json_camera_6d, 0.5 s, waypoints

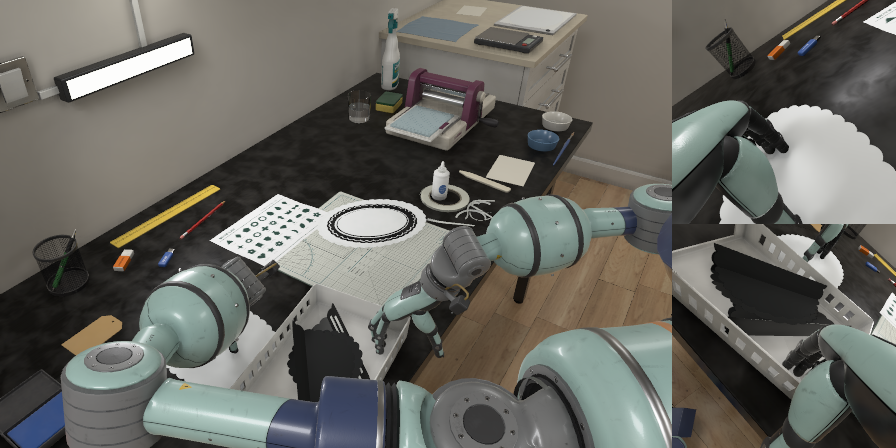R 127 216 960, 16 85 50, -94 -2 33, 88, tips 15 -5 125, 21 98 126, 4 99 125, -12 99 122. L -228 202 1019, 1 78 63, 87 31 -39, 82, tips 10 5 124, 21 -88 128, 4 -96 125, -12 -95 121. Camera 773, -1 -81 -59
{"right": {"position": [0.127, 0.216, 0.960], "rotation": [-0.292, 0.524, -0.800, -0.942, -0.015, 0.335], "gripper": 0.088, "thumb": [0.015, -0.005, 0.125], "index": [0.021, 0.098, 0.126], "middle": [0.004, 0.099, 0.125], "ring": [-0.012, 0.099, 0.122]}, "left": {"position": [-0.228, 0.202, 1.019], "rotation": [0.496, -0.549, 0.673, 0.868, 0.305, -0.391], "gripper": 0.082, "thumb": [0.010, 0.005, 0.124], "index": [0.021, -0.088, 0.128], "middle": [0.004, -0.096, 0.125], "ring": [-0.012, -0.095, 0.121]}}

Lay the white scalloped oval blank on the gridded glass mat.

{"right": {"position": [0.122, 0.215, 0.963], "rotation": [-0.300, 0.524, -0.797, -0.940, -0.021, 0.340], "gripper": 0.089, "thumb": [0.015, -0.005, 0.125], "index": [0.021, 0.098, 0.125], "middle": [0.004, 0.099, 0.125], "ring": [-0.012, 0.099, 0.122]}, "left": {"position": [-0.231, 0.208, 1.022], "rotation": [0.490, -0.545, 0.681, 0.872, 0.302, -0.386], "gripper": 0.095, "thumb": [0.012, 0.013, 0.122], "index": [0.021, -0.105, 0.122], "middle": [0.004, -0.106, 0.122], "ring": [-0.012, -0.102, 0.120]}}
